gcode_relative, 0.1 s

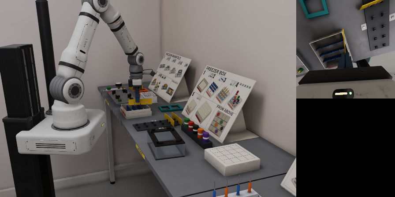R 304 349 947, 0 -1 -100, 20 -98 1, 1. Base. Camera 554 -1178 1410, -12 95 -28, 99 12 -3

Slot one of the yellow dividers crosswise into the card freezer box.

G91 G1 X-5.3 Y3.7 Z-4.5 A0.4 B-0.2 C3.1 S0.0
